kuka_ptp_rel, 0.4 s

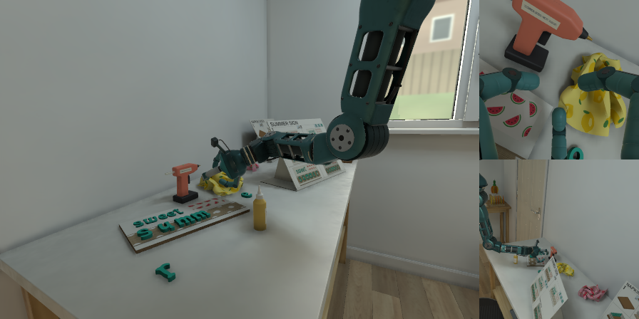R joints 13 5 84 65 -65 29, 591 15 89, 87 9 -48, 11 -99 2, 48, tips 0 -33 138, 28 16 137, -28 16 137. Torso joints 743. Base. Camera -29 463 287, 72 -67 -19, -68 -73 -3

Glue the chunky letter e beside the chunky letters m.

PTP_REL {A1 5.12, A2 1.66, A3 4.56, A4 -6.38, A5 -6.03, A6 32.09}
GRIP(45.2)
SET_thumb({thumb_x 0.0, thumb_y 0.5, thumb_z 0.3})
SET_index({index_x -2.5, index_y -1.4, index_z -0.5})
SET_middle({middle_x 1.9, middle_y -0.9, middle_z -1.0})
